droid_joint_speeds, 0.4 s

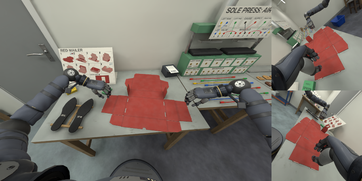R joints 34 57 -23 90 110 -84 -68, 489 -296 87, 3 25 -97, 9 96 25, 22, tips 15 28 124, 21 65 125, 4 66 125, -12 66 122, -28 68 109. L joints 39 55 -32 93 109 -79 -64, 496 248 87, 3 -25 -97, -8 96 -25, 23, tips 15 -28 124, 21 -66 125, 4 -65 126, -12 -66 122, -28 -68 109. Torso joints 631. Base. Head 6 46. Camera 129 8 544, 69 7 -72, 10 -99 0

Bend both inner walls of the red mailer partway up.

[-0.22, -0.05, -0.02, -0.15, -0.07, 0.11, -0.31, 0.77, 0.000, 0.000, 0.000, 0.000, 0.000, 0.000, 0.000, 0.000, 0.000, 0.000, 0.000, 0.000, 0.000, 0.000, 0.000, -0.22, -0.04, -0.03, -0.16, -0.06, 0.10, -0.30, 0.76, 0.000, 0.000, 0.000, 0.000, 0.000, 0.000, 0.000, 0.000, 0.000, 0.000, 0.000, 0.000, 0.000, 0.000, 0.000, 0.001, 0.000, 0.000, 0.000, 0.00, 0.00]
